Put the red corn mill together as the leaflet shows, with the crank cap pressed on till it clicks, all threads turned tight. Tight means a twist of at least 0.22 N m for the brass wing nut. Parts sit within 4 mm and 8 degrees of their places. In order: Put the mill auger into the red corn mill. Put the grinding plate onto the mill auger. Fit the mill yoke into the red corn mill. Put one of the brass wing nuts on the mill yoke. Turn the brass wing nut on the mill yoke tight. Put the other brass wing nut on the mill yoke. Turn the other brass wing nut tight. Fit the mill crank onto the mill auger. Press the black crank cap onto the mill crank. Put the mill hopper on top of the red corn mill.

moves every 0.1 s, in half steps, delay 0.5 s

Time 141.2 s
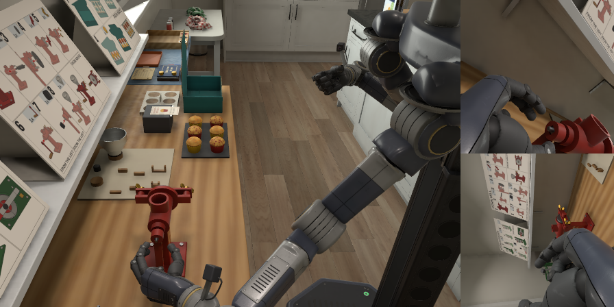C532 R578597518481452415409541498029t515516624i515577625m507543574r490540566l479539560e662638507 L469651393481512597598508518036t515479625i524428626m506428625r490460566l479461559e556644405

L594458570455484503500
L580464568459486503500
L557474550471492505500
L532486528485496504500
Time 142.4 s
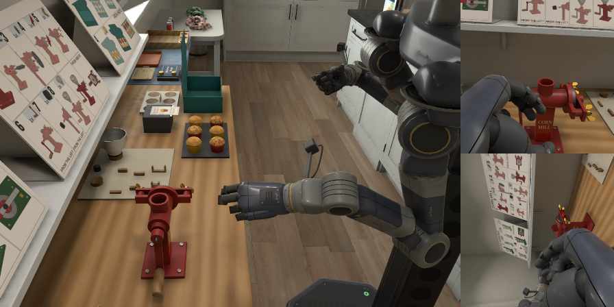C532 R578597518481452415409541498029t515516624i515577625m507543574r490540566l479539560e662638508 L509634415458568560591529530036t515479625i524428625m506428625r490460566l479461559e615655405

hold
L500500500
B505497498
B513493496
B522487492
B531482489
B539477486
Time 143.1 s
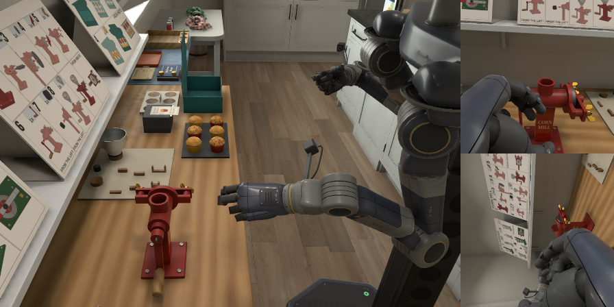C532 R578597518481452415409541498029t515516624i515577625m507543574r490540566l479539560e662638508 L509634415458568560591529530036t515479625i524428625m506428625r490460566l479461559e615655405

B546473484
B551469482
B554467480
B556466479
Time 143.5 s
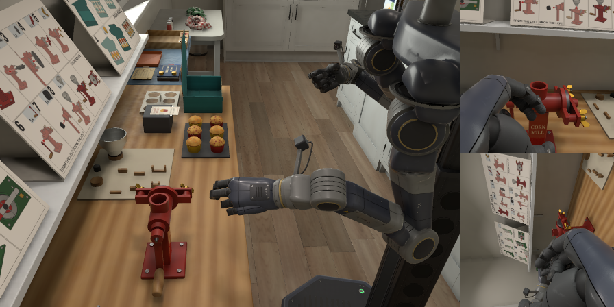C532 R574597523479452415409541499029t515516624i515577625m507543574r490540566l479539560e659638511 L503634421459567561591530529036t515479625i524428625m506428625r490460566l479461559e609655409

B557466479
B555467480
B552469482
B547472483
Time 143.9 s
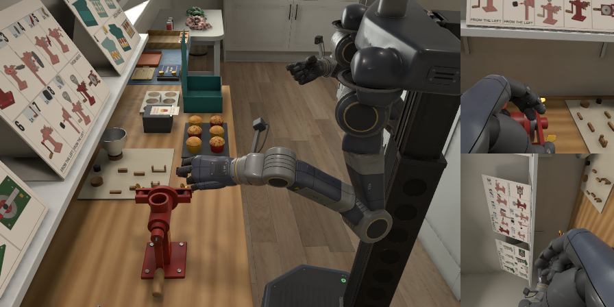C532 R558597542475452416409541504029t515516624i515577625m507543574r490540566l479539560e644638523 L482634443462568563593529524036t515479625i524428625m506428625r490460566l479461559e590655424

B541476485
B534480488
B526485491
B517490494
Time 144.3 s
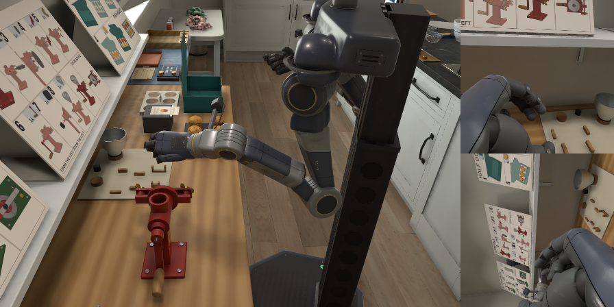C532 R541598564470452418409541509029t515516624i515577625m507543574r490540566l479539560e626638540 L459634471466568565594529518036t515479625i524428625m506428625r490460566l479461559e566655445

hold
hold
hold
hold
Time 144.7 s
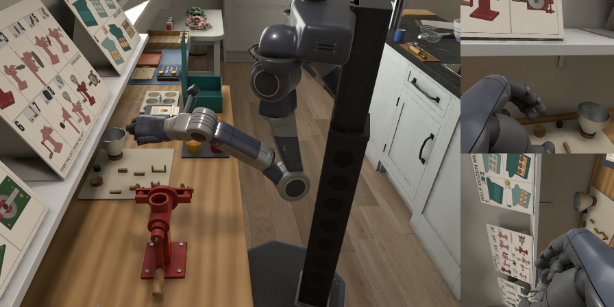C532 R530598582466452419410541513029t515516624i515577625m507543574r490540566l479539560e611638555 L444634492469568567595529514036t515479625i524428626m506428625r490460566l479461559e546655463

hold
hold
hold
hold
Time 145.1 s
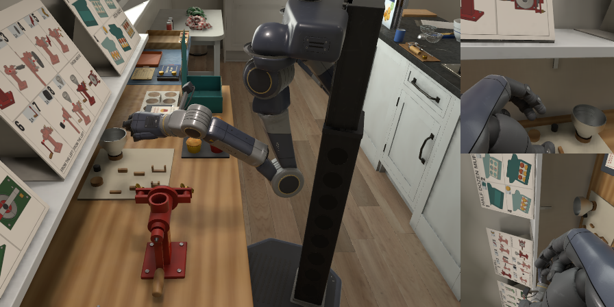C532 R530597583466452419410541514029t515516624i515577625m507543574r490540566l479539560e610638557 L443634493469568567595529513036t515479625i524428625m506428625r490460566l479461559e545655465

hold
L482520511490498498500
L459542526481498495500
L443558539475498492500
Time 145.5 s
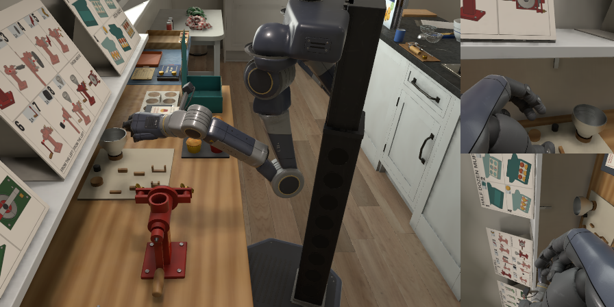C532 R529597583466452419410541514029t515516624i515577625m507543574r490540566l479539560e610638557 L442634493470568567595529513036t515479625i524428625m506428625r490460566l479461559e545655465

L434568544471496491500
L429572547467494492500
L427572547467494492500
L425570546467494490500
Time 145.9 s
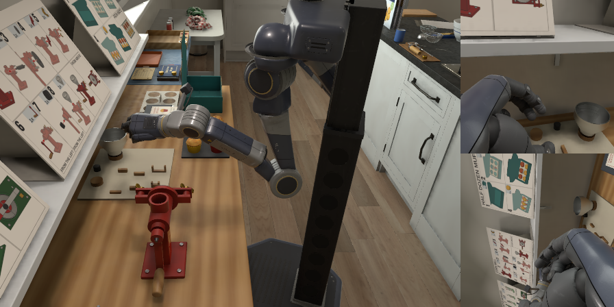C532 R530597582466452419410541514029t515516624i515577625m507543574r490540566l479539560e610638557 L440637495470571563595529513036t515479625i524428625m506428625r490460566l479461559e543655465

L424568544467494490500
L421566546467496492500
L419564545467496492500
L417562545467494492500
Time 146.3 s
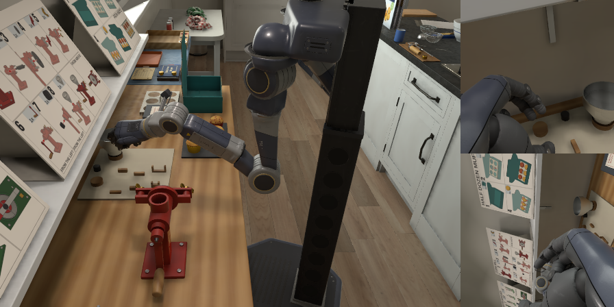C532 R529597583466452419410541514029t515516624i515577625m507543574r490540566l479539560e610638557 L425653504474585545596525509036t515479625i524428625m506428625r490460566l479461560e531657472

L420560541467494492500
L440544531475496494500
L463526518486498498500
L485512508494498501500
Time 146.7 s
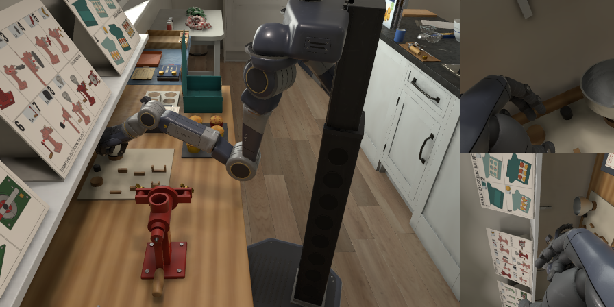C532 R529597583466452419410541514029t515516624i515577625m507543574r490540566l479539560e610638557 L408668513479595522598520507036t515479625i524428625m506428625r490460566l479461560e517655484

hold
L502498498500500500500
hold
hold
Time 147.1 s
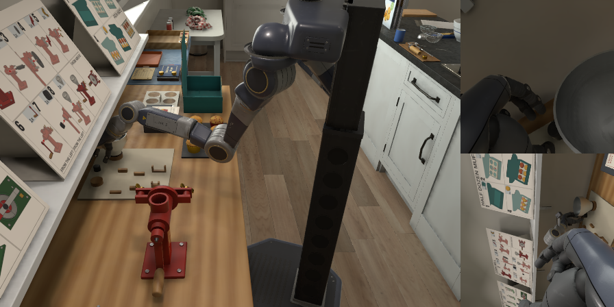C532 R529597583466452420410541514029t515516624i515577625m507543574r490540566l479539560e610638557 L393680521485599501599515506036t515479625i524428625m506428625r490460566l479461560e501647496

L506498479498510500500
L509494459498522500500
L514492443496530499500
L515490438496532501500
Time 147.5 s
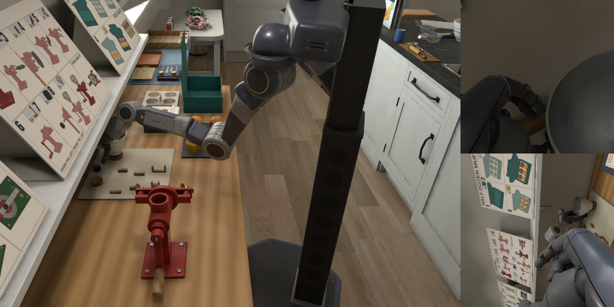C532 R529597583466452419410541514029t515516624i515577625m507543574r490540566l479539560e610638557 L392680521485599499599515506036t515479625i524428625m506428625r490460566l479461560e499645497

L513492449496526501500
L507494469498516500500
L504496487500508500500
hold
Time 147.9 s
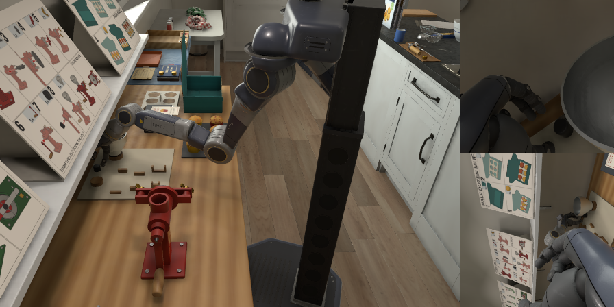C532 R529597583466452419410541514029t515516624i515577625m507543574r490540566l479539560e610638557 L394680514485599499599515492036t515479625i524428625m506428625r490460566l479461560e501648492

hold
hold
hold
L507506507503492509500
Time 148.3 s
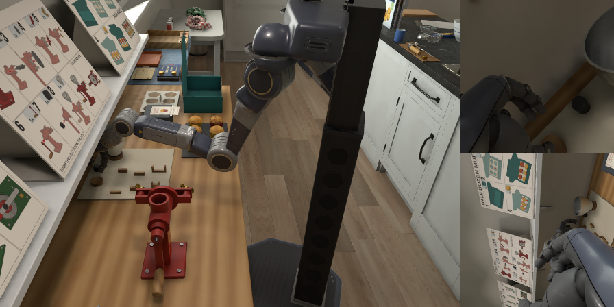C532 R529597583466452419410541514029t515516624i515577625m507543574r490540566l479539560e610638557 L395678507485599500597515479036t515479625i524428625m506428625r490460566l479461560e502650488

L511512522505482517500
L498508546505472507500
L483498566505468493500
L480496561504474488500
L485502540501484492500
L493500517
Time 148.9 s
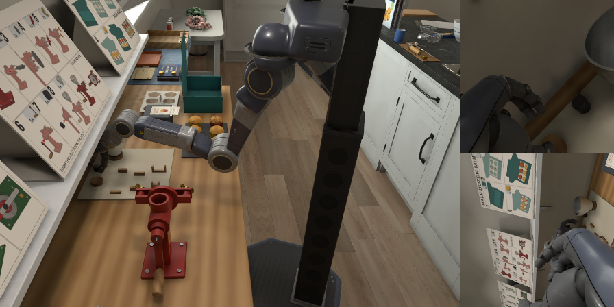C532 R529597583466452419410541514029t515516624i515577625m507543574r490540566l479539560e610638557 L395679507482598500597518481036t515479625i524428625m506428625r490460566l479461560e504650487

hold
hold
L502500498
hold
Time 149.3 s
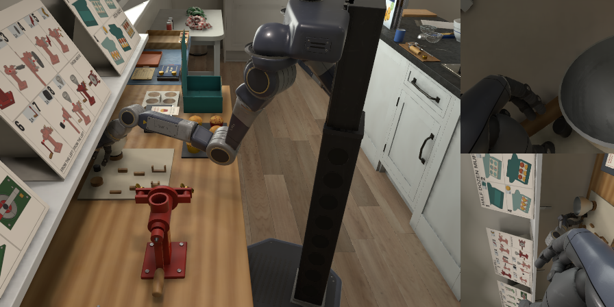C532 R529597583466452419410541514029t515516624i515577625m507543574r490540566l479539560e610638557 L393680519483599500599517501036t515479625i524428625m506428625r490460566l479461560e501647495

L500500498500500498500
L504498488498506498500e504500503
L507494471498514500500
L512492451496524499500
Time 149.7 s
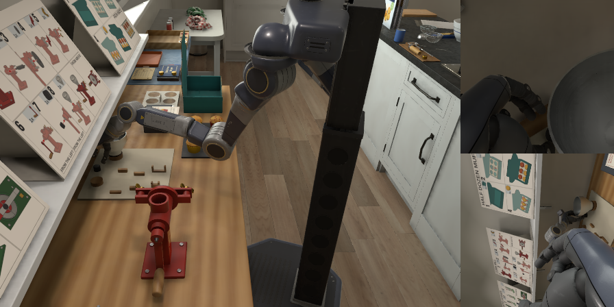C532 R529597583466452419410541514029t515516624i515577625m507543574r490540566l479539560e610638557 L392680521484599499599516504036t515479625i524428625m506428625r490460566l479461560e500646497

L515490438496532499500
L514490443496532501500
L511492459498522502500
L506496477498512500500
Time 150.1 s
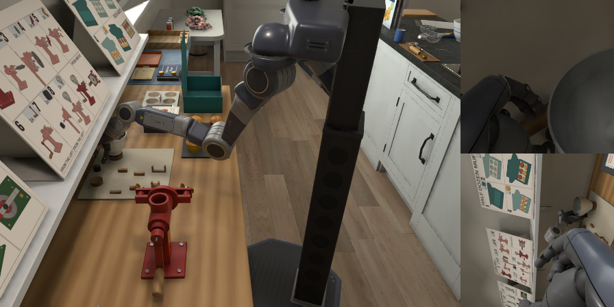C532 R529597583466452419410541514029t515516624i515577625m507543574r490540566l479539560e610638557 L392680520485599499599515502036t515479625i524428625m506428625r490460566l479461560e500646497

L504498490
hold
hold
hold
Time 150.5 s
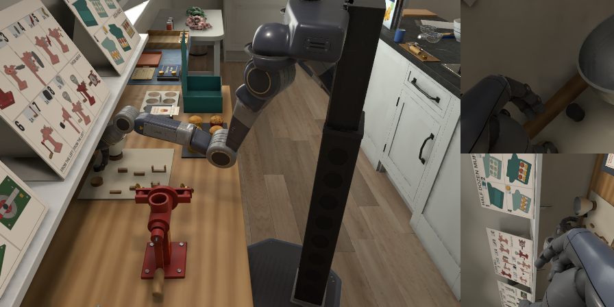C532 R529597583466452419410541514029t515516624i515577625m507543574r490540566l479539560e610638557 L395679509485599499597515481036t515479625i524428625m506428625r490460566l479461560e502649490

L509510510502490511500
L512518524507480517500
L500510549507470507500
L481496566507464495500
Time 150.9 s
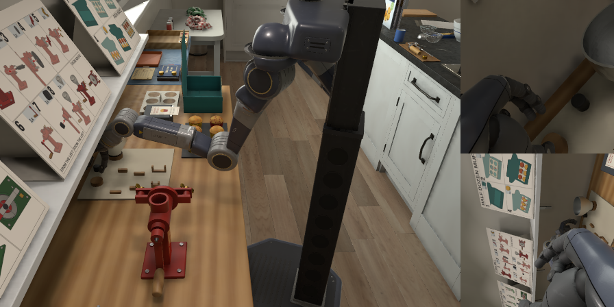C532 R529597583466452419410541514029t515516624i515577625m507543574r490540566l479539560e610638557 L396678506485599499596514476036t515479625i524428625m506428625r490460566l479461560e502649489

L476494561504472490500
L481500539501484492500
L491500517501494496500
hold
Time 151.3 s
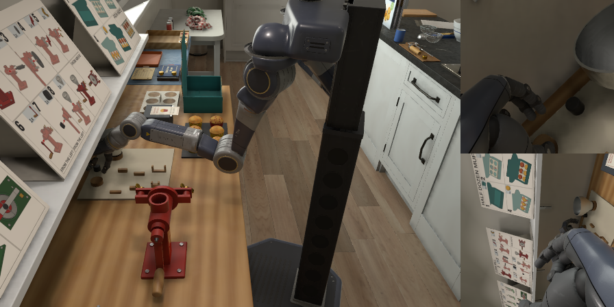C532 R529597582466452419410541514029t515516624i515577625m507543574r490540566l479539560e610638557 L396681512479598500597521490036t515479625i524428625m506428625r490460566l479461560e507651490

hold
hold
L505498481500510500500
L509496461498520500500
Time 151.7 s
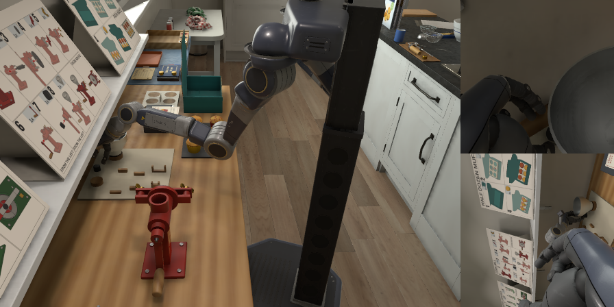C532 R529598583466452420410541514029t515516624i515577625m507543574r490540566l479539560e610638557 L392680521484599499599516504036t515479625i524428625m506428625r490460566l479461560e501646498

L512490443496530499500
L515488438494534499500
L513492449496526499500
L509496469498516500500
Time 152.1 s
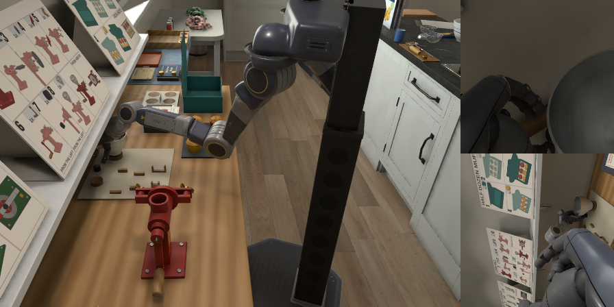C532 R529597583466452419410541514029t515516624i515577625m507543574r490540566l479539560e610638557 L392680521484599500599516503036t515479625i524428625m506428625r490460566l479461560e500645498

L505496485500508500500
hold
hold
hold
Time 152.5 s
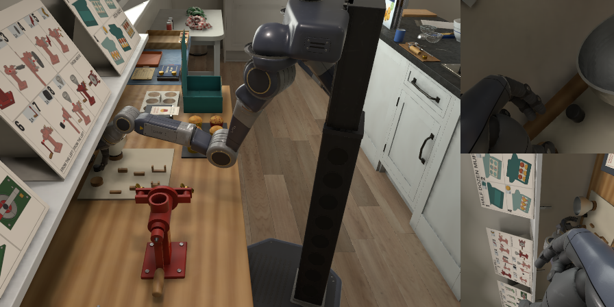C532 R529597582466452419410541514029t515516624i515577625m507543574r490540566l479539560e610638557 L395679508485599500597515480036t515479625i524428625m506428625r490460566l479461560e502649490

hold
L509508510502490511500
L511514522505480517500
L498508546505472507500
L483498564505468495500
L478496559504474490500
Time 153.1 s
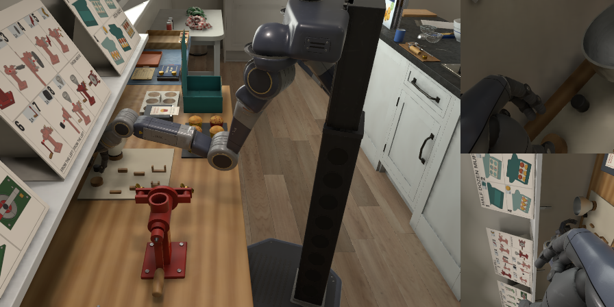C532 R529597583466452419410541514029t515516624i515577625m507543574r490540566l479539560e610638557 L395678507485599500596515476036t515479625i524428625m506428625r490460566l479461560e502649489

L483502540501484492500
L493500519
hold
hold
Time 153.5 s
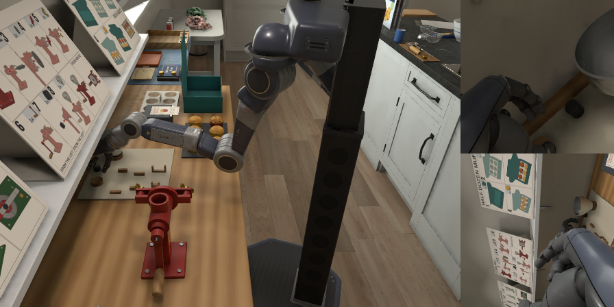C532 R529597582466452419410541514029t515516624i515577625m507543574r490540566l479539560e610638557 L396680512479598500597521490036t515479625i524428625m506428625r490460566l479461560e506650491

hold
L503498480498510500500
L509494459496522499500
L514492441496530499500
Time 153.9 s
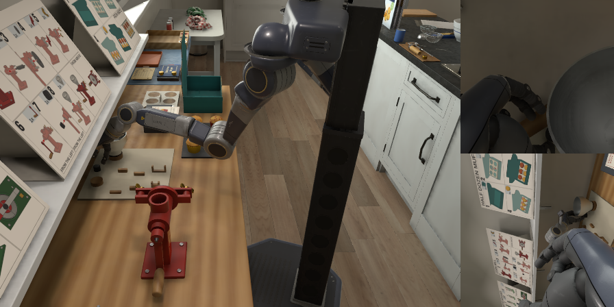C532 R529598583466452419410541514029t515516624i515577625m507543574r490540566l479539560e610638557 L392681521484599499599516503036t515479625i524428625m506428625r490460566l479461560e500645498

L515490438496532499500
L513490449496526499500
L509494469498518500500
L504496487
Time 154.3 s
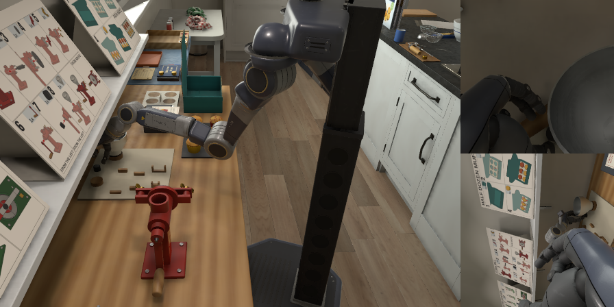C532 R529597583466452419410541514029t515516624i515577625m507543574r490540566l479539560e610638557 L393680519484599499599516498036t515479625i524428625m506428625r490460566l479461560e501647495

hold
hold
L500500498
L500500500
